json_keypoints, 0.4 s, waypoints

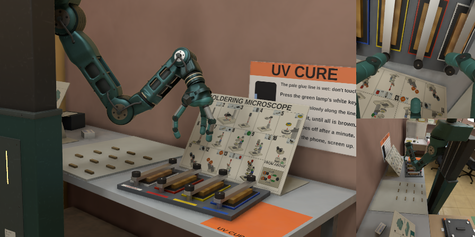R 207 -420 170, 0 0 -100, 38 92 0, 100, tips 0 -58 153, 51 29 153, -51 29 153. Base. Camera -1015 -1041 467, 86 48 -18, 49 -87 2
{"arm": {"points": [207.5, -419.6, 290.4, 184.4, -475.4, 170.7, 230.4, -364.8, 170.2], "thumb": [0.0, -57.9, 152.8], "index": [50.6, 29.2, 152.8], "middle": [-50.5, 29.2, 152.7]}, "base": [0.0, 0.0, 0.000]}

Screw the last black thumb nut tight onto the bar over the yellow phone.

{"arm": {"points": [205.9, -419.1, 292.8, 184.6, -475.0, 172.6, 228.8, -363.0, 173.0], "thumb": [0.0, -58.2, 152.8], "index": [50.8, 29.5, 152.8], "middle": [-50.5, 29.1, 152.6]}}
